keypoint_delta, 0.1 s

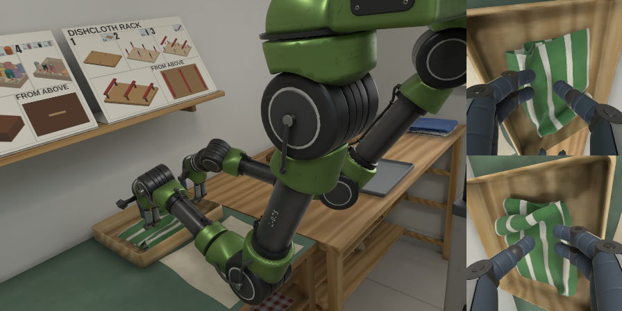R -209 527 1085, -31 90 30, 65 44 -62, 21, tips 0 -19 145, 12 18 147, -12 19 147. L -327 528 961, -25 90 36, -51 -44 74, 21, tips 0 19 146, 12 -18 147, -12 -18 147. Base. Camera 635, -4 35 94, 99 12 0

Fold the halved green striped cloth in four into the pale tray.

R495501500497497503496498504t500500500i500500500m500500500 L496500504498498502503502496t500500500i500499500m500500500
